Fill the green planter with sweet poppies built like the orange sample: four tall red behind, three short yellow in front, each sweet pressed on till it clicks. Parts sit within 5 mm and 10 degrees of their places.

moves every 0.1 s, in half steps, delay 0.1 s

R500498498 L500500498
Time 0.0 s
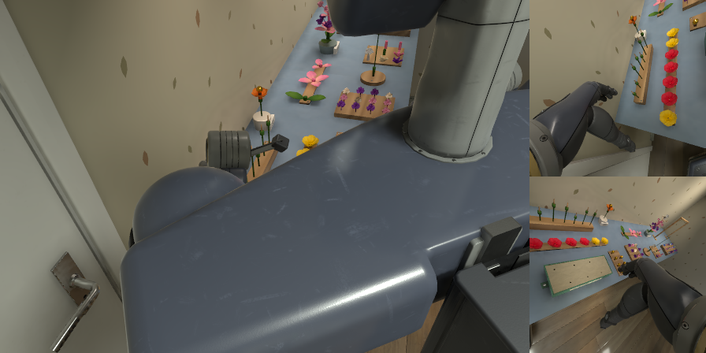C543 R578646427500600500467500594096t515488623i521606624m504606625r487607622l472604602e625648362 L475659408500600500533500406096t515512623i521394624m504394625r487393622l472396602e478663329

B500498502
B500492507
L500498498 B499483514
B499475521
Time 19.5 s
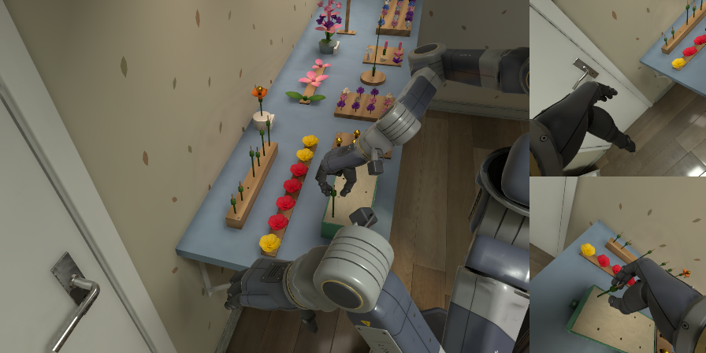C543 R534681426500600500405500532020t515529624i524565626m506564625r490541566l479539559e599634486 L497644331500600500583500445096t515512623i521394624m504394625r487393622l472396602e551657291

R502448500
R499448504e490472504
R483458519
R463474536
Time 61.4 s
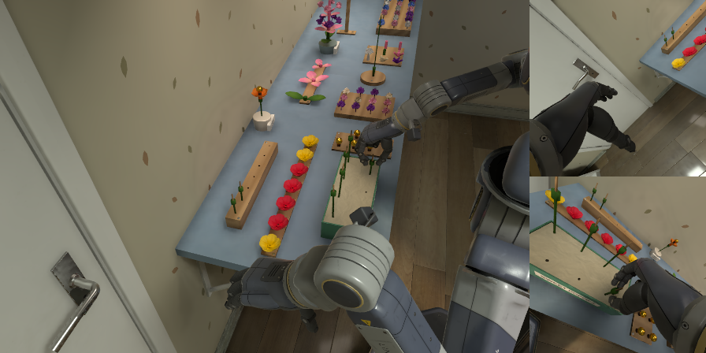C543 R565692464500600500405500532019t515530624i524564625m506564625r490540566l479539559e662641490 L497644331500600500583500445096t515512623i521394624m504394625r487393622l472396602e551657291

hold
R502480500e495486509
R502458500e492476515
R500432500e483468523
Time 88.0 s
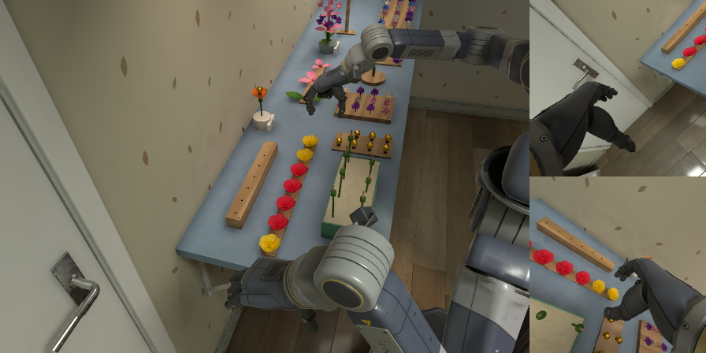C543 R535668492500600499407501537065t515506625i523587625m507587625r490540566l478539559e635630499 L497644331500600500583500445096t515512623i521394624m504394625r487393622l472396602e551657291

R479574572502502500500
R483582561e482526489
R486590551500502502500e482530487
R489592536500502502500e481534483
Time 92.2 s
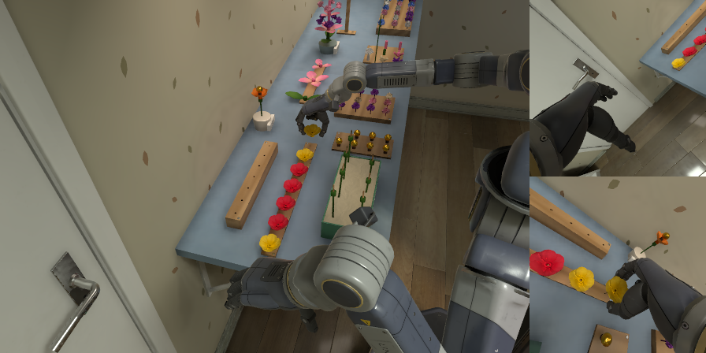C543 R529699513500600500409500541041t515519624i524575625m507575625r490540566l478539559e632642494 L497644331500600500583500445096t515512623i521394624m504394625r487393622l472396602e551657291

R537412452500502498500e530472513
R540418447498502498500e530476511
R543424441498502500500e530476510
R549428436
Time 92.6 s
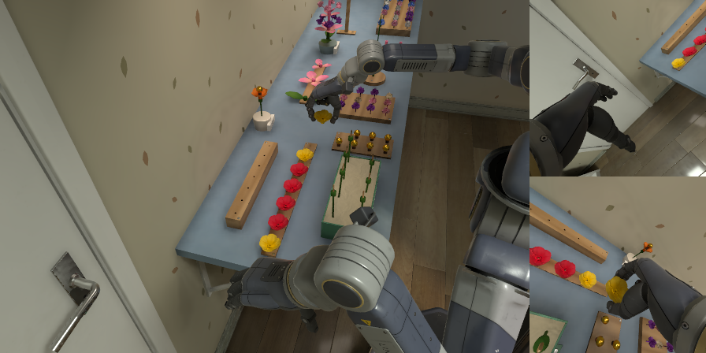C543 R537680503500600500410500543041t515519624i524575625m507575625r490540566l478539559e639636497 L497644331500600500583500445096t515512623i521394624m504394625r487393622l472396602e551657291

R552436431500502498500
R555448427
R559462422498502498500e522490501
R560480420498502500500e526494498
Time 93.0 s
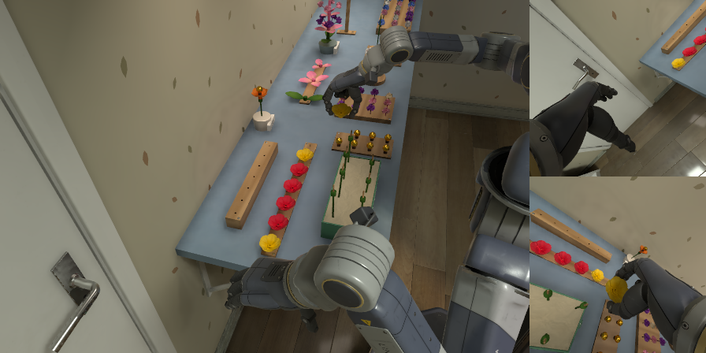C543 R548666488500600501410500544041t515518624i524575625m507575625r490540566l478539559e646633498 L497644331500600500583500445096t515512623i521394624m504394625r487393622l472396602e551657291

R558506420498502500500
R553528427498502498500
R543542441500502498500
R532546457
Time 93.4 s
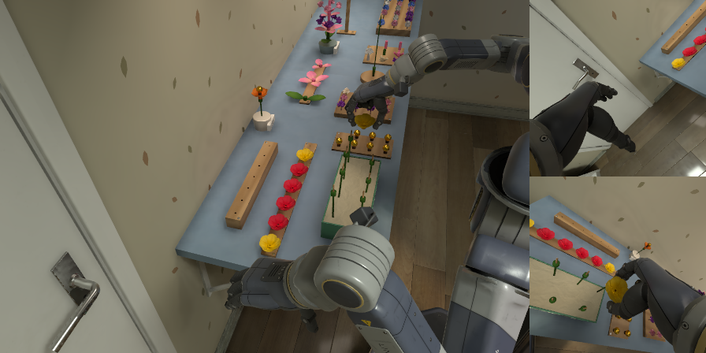C543 R560666471500600500411500546041t515518624i524575625m507575625r490540566l478539559e651635496 L497644331500600500583500445096t515512623i521394624m504394625r487393622l472396602e551657291

R520538473
R514526484498502500500
R507514493
R504504497500500500500
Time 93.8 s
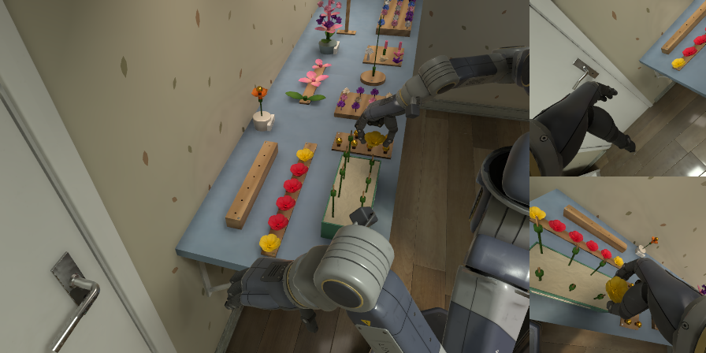C543 R565675464500600500412500547041t515518624i524575625m507575625r490540566l478539559e655641492 L497644331500600500583500445096t515512623i521394624m504394625r487393622l472396602e551657291

R502500500
hold
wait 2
R502500502
hold
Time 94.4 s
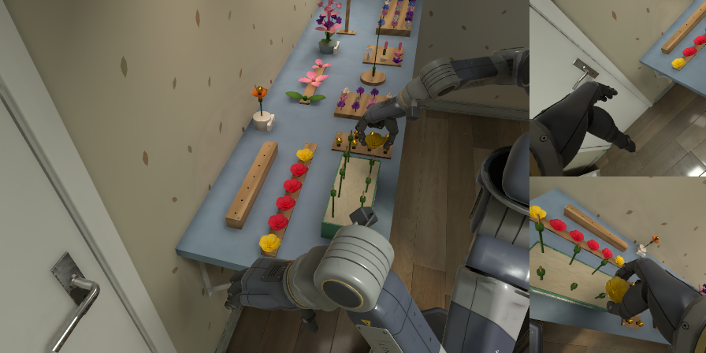C543 R566675464500600500412500547041t515518624i524575625m507575625r490540566l478539559e655641492 L497644331500600500583500445096t515512623i521394624m504394625r487393622l472396602e551657291

hold
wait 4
R504508497e502498500
R503518495e504502497
R502520498
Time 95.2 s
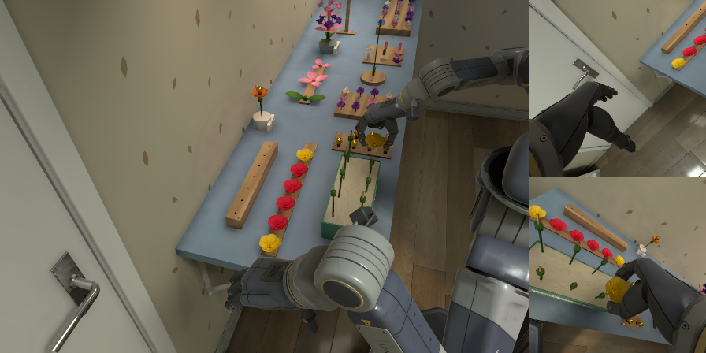C543 R566676464500600500412500547041t515518624i524575625m507575625r490540566l478539559e655641492 L497644331500600500583500445096t515512623i521394624m504394625r487393622l472396602e551657291

R502520498
R502514500
R502508500
R502508500
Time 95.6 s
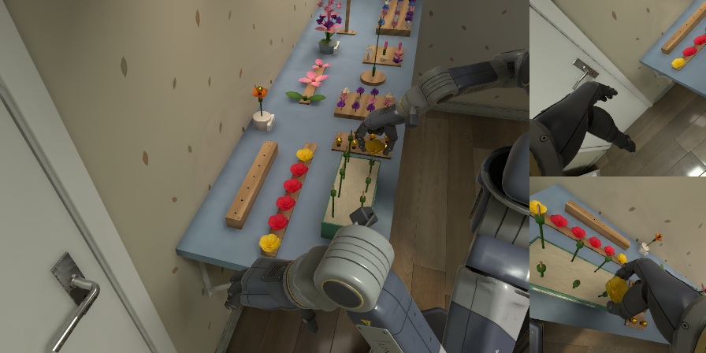C543 R566680464500600500412500547041t515519624i524575625m507575625r490540566l478539559e657643491 L497644331500600500583500445096t515512623i521394624m504394625r487393622l472396602e551657291

R502508500
R502504500
hold
hold
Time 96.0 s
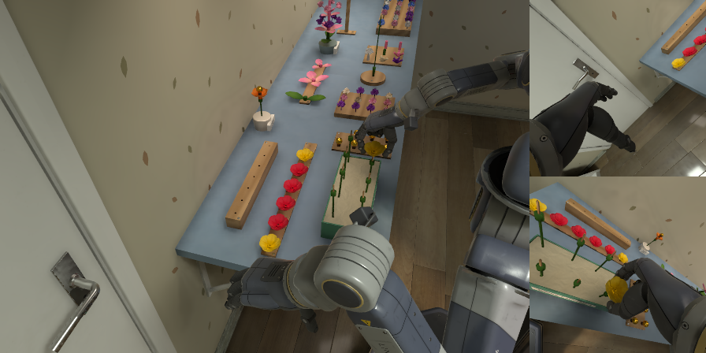C543 R566682464500600500412500547041t515519624i524575625m507575625r490540566l478539559e657643490 L497644331500600500583500445096t515512623i521394624m504394625r487393622l472396602e551657291

R502506500
R502512500
R502516502
R502518502t500495500i500505500m500505500
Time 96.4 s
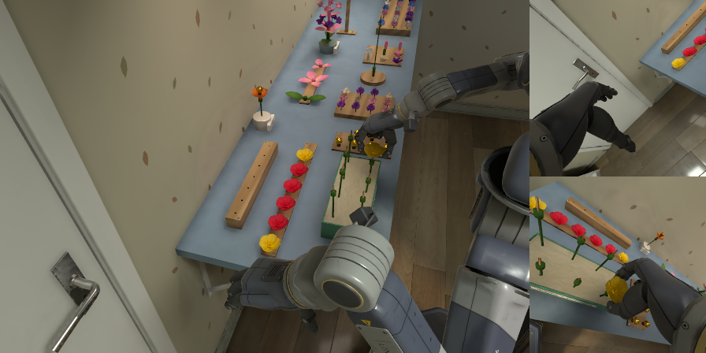C543 R566684464500600500412500547041t515519624i524575625m507575625r490540566l478539559e658644490 L497644331500600500583500445096t515512623i521394624m504394625r487393622l472396602e551657291

R502516500t500488500i500512500m500512500
R502512500
R502506500
hold
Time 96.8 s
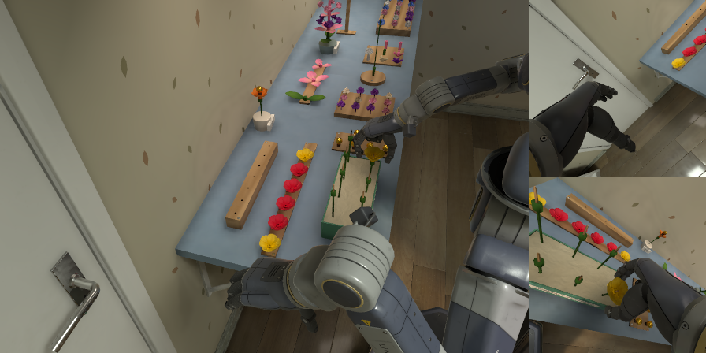C543 R566687464500600500412500547062t515508624i524586625m507586625r490540566l478539559e659645489 L497644331500600500583500445096t515512623i521394624m504394625r487393622l472396602e551657291

hold
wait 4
R502480500
R500458500
R498432502e475472524
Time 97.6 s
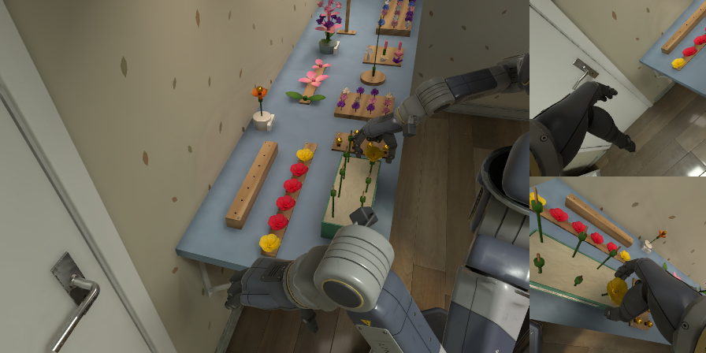C543 R566685464500600500412500547065t515506624i524587625m507587625r490540566l478539559e658645489 L497644331500600500583500445096t515512623i521394624m504394625r487393622l472396602e551657291

R495414505e464458532
R480408517500498500500
R464414530
R444438543500498500500
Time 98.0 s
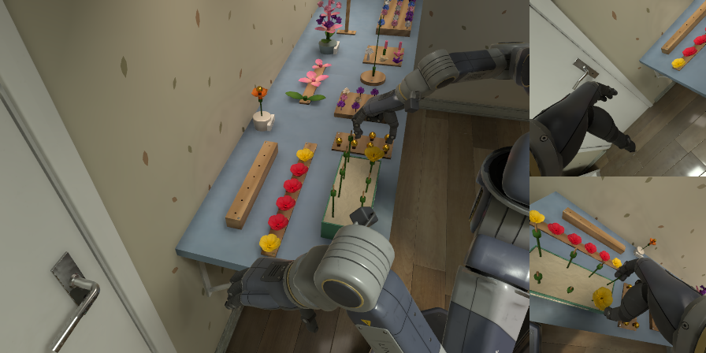C543 R563668466500600500411500546065t515506624i524587625m507587625r490540566l478539559e651637495 L497644331500600500583500445096t515512623i521394624m504394625r487393622l472396602e551657291

R430470555500498500500e452472516
R422504561500498500500e457486509
R423532563500498500500e462502502
R428552560500498502500e465516495
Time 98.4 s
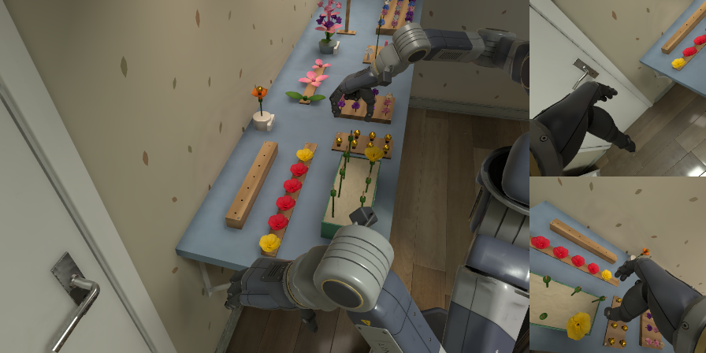C543 R551660476500600500411500545065t515506624i524587625m507587625r490540566l478539559e640631499 L497644331500600500583500445096t515512623i521394624m504394625r487393622l472396602e551657291

R434564555500498502500e469520493
R441576550502496502500
R446584545
R453592538500498502500
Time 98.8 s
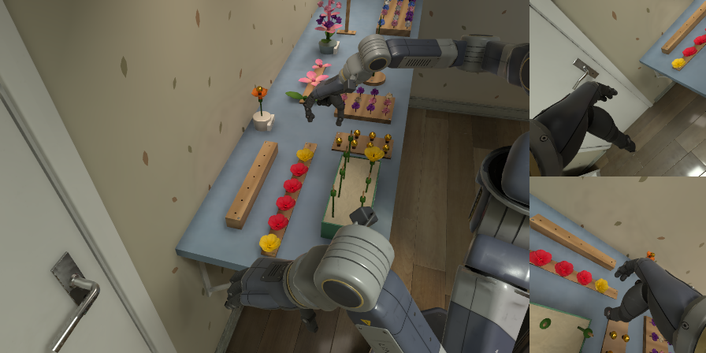C543 R533674489501600499410501543065t515506624i524587625m507587625r490540566l478539559e632634497 L497644331500600500583500445096t515512623i521394624m504394625r487393622l472396602e551657291

R463598532e473534482
R473598524502498502500e477532481
R482592517e481532481
R491574509502498502500
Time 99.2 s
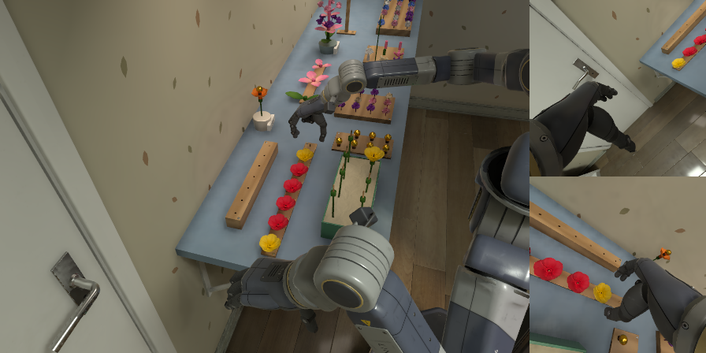C543 R523694497501600499409501542065t515506624i524587625m507587625r490540566l478539559e626641494 L497644331500600500583500445096t515512623i521394624m504394625r487393622l472396602e551657291

R500550502
R502524500
hold
hold
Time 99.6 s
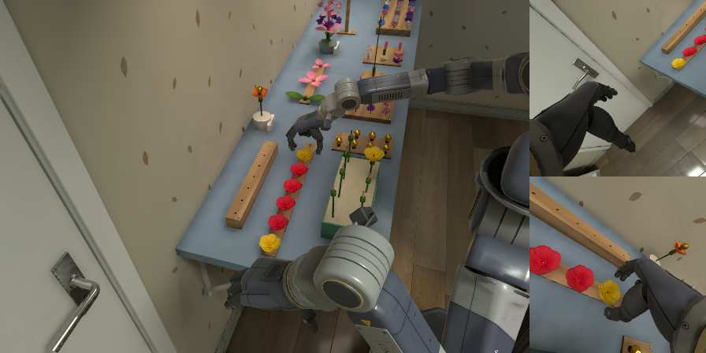C543 R522705498500600500409500541065t515506624i524587625m507587625r490540566l478539559e625646491 L497644331500600500583500445096t515512623i521394624m504394625r487393622l472396602e551657291

R504500499
hold
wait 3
R502516500
R502534500t500506500i500495500m500496500
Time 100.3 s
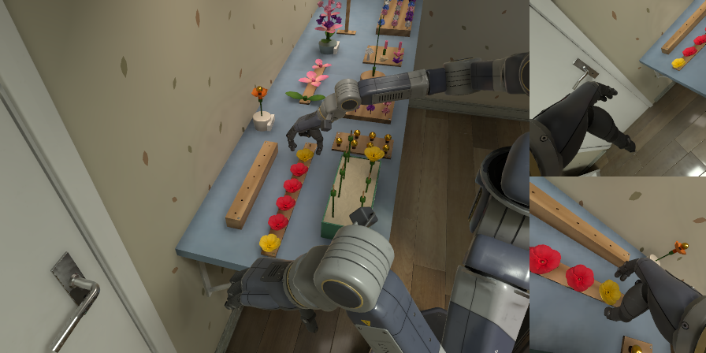C543 R522706498500600500409500541065t515506624i524587625m507587625r490540566l478539559e625646491 L497644331500600500583500445096t515512623i521394624m504394625r487393622l472396602e551657291

R502538500t500512500i500488500m500488500
R500528500t501512500i500495500m500495500
R502516500t500502500i500498500
R502504500t500499500i500499500m500499500
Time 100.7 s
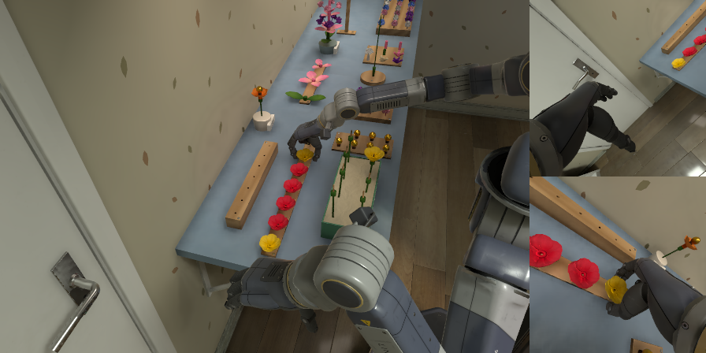C543 R522713498500600500409500541046t515517624i524579625m507579625r490540566l478539559e624649489 L497644331500600500583500445096t515512623i521394624m504394625r487393622l472396602e551657291

Rt501512498i499491499m499491498r500500499l501500499
Rt500502500i500497500m500497500r500500501l501500500
Rt500507500i500496500m500497500r499500500
Rt499496501i501502500m500501501r500500501
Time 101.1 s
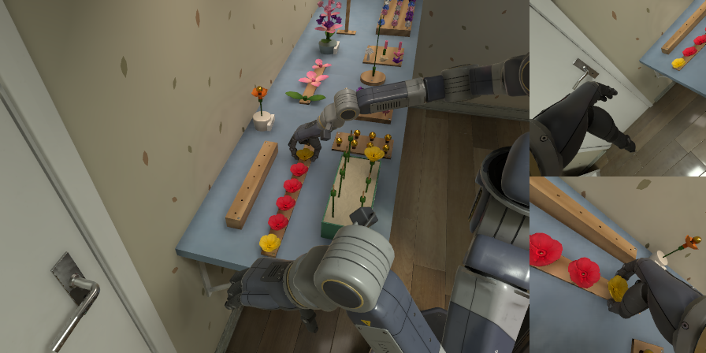C543 R522714498500600500409500541038t516522624i523574625m506575624r490540566l479539559e624649488 L497644331500600500583500445096t515512623i521394624m504394625r487393622l472396602e551657291

Ri500501500
hold
hold
R502488500t500499500
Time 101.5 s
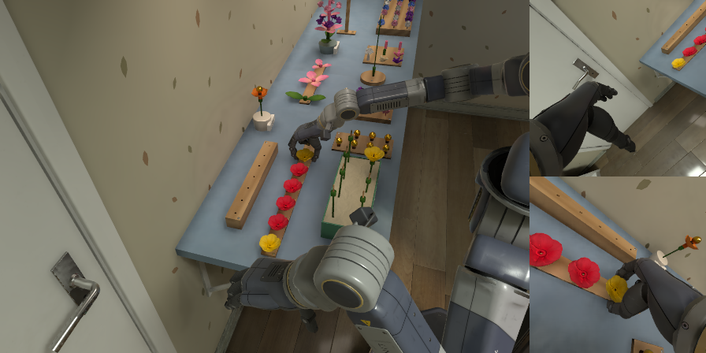C543 R522714498500600500409500541041t515519624i524575625m506575625r490540566l479539559e624649488 L497644331500600500583500445096t515512623i521394624m504394625r487393622l472396602e551657291

R502476500
R504466497e500482512
R505456495
R511442490
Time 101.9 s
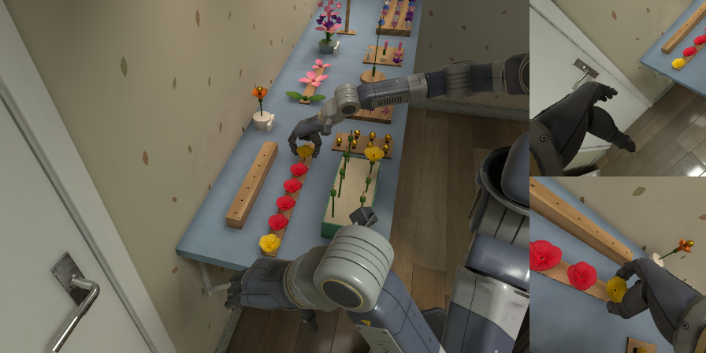C543 R522708498500600500409500541041t515519624i523575625m506575625r490540566l479539559e624647490 L497644331500600500583500445096t515512623i521394624m504394625r487393622l472396602e551657291

R515426481
R523414468500502500500e515472518
R530410461e517470518
R537414452498502498500e517472516
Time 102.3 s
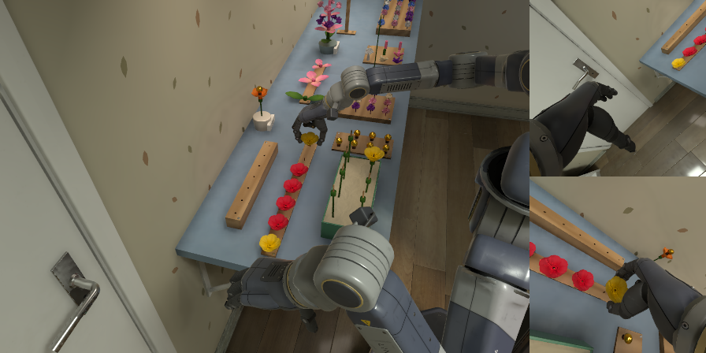C543 R526691493500600501409499542041t515519624i523575625m506575625r490540566l479539559e628643493 L497644331500600500583500445096t515512623i521394624m504394625r487393622l472396602e551657291

R540418445498502498500e514476514
R543422441500502500500e512478510
R549428436500502498500e507478509
R552438431500502498500e501480508
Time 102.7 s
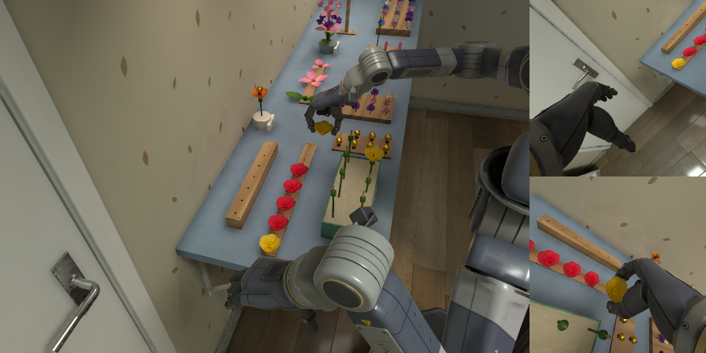C543 R535674480499600500410499543041t515518624i523575625m506575625r490540566l479539559e632637496 L497644331500600500583500445096t515512623i521394624m504394625r487393622l472396602e551657291

R555448427e499486506
R559462422498502498500e496492503
R560480418498504498500e492500501
R558506420e489512496
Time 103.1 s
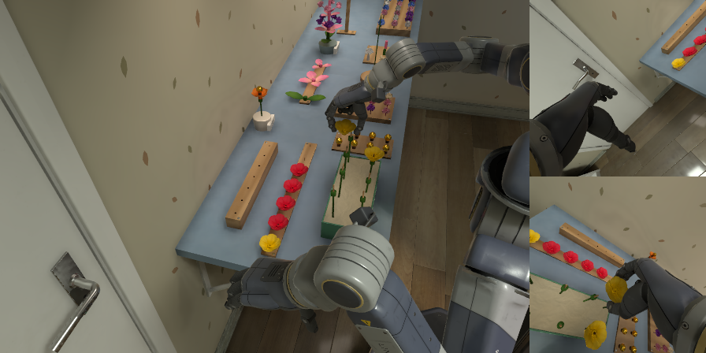C543 R547663464500600500411500545041t515518624i523575625m506575625r490540566l479539559e633634497 L497644331500600500583500445096t515512623i521394624m504394625r487393622l472396602e551657291

R555528425500502500500e490524489
R543542441e496528486
R532546457e502526488
R522538472
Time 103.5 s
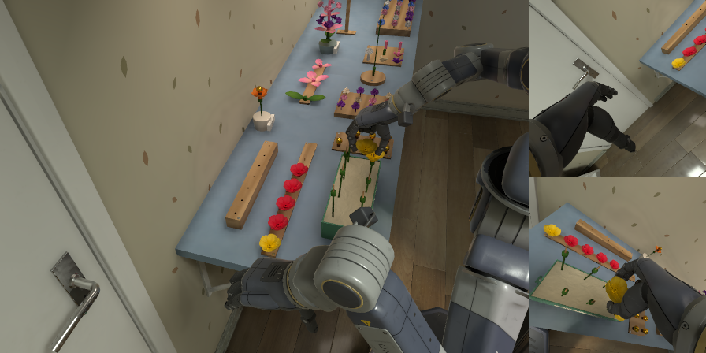C543 R557670450500600501411499546041t515518624i523575625m506575625r490540566l479539559e631638496 L497644331500600500583500445096t515512623i521394624m504394625r487393622l472396602e551657291

R514526484498502498500
R507514493
R504504497500500500500
R502500500
